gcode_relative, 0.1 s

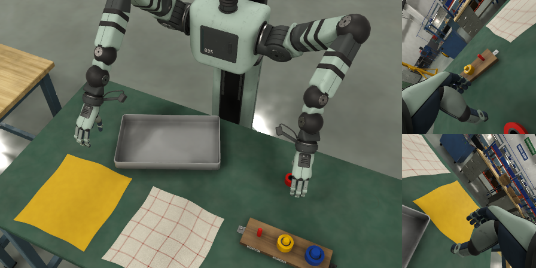R 612 -231 128, 0 0 -100, 100 -2 0, 59, tips 13 4 104, 18 75 105, 3 75 105, -11 75 102. L 494 413 101, 1 1 -100, -97 -24 -1, 64, tips 13 -1 104, 18 -77 105, 4 -78 105, -11 -77 102. Base. Camera 1231 435 1159, -58 -26 -77, -42 91 0

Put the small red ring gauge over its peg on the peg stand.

T1 G91 G1 X-0.4 Y0.1 Z0.2
T2 G91 G1 X-16.1 Y-1.9 Z-7.6 A-0.2 B0.3 C-1.0 S63.9
